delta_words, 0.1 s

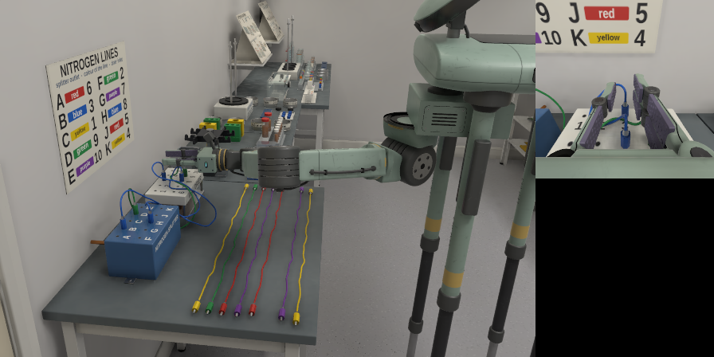R -286 515 1376, -99 5 13, 13 0 99, 26. Base. Camera 1443, 0 38 92, 100 -1 0

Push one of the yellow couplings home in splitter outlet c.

R right 1 up 16 B500500500
